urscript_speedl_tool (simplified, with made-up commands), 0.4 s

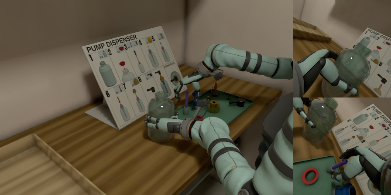R 145 442 857, -4 100 -2, -98 -3 19, 48, tips 13 9 105, 20 70 106, 6 69 105. L 36 433 716, -24 24 94, 97 -1 25, 81, tips 13 17 99, 18 -82 106, 4 -82 106. Base. Camera 513, -1 45 89, 100 2 0

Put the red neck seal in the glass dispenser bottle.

right: speedl(in_tool([0.033, -0.025, -0.151, 0.02, -0.02, 0.00]), a=5)
right: rq_move(95)
right: set_thumb([0.000, 0.000, 0.000])
right: set_index([0.000, 0.000, 0.000])
right: set_middle([0.000, 0.000, 0.000])
left: speedl(in_tool([0.000, 0.000, 0.000, 0.00, 0.00, 0.00]), a=5)
left: rq_move(29)
left: set_thumb([0.000, 0.000, 0.000])
left: set_index([0.000, 0.000, 0.000])
left: set_middle([0.000, 0.000, 0.000])
set_base([0.000, 0.000, 0.000])
